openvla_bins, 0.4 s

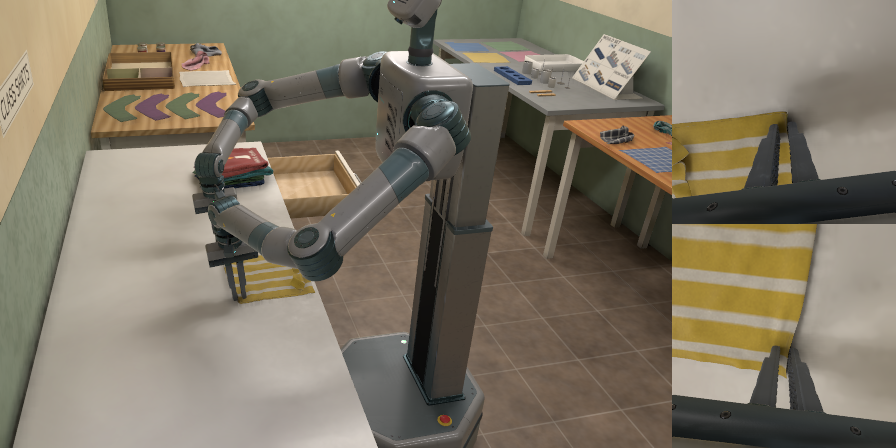R -358 51 1960, 5 86 51, -96 18 -21, 13. L -265 192 1714, 6 86 51, -95 20 -22, 13. Base. Camera 1805, 4 -87 -49

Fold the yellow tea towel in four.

130 128 129 128 128 127 13 130 128 129 128 128 128 12 128 128 128
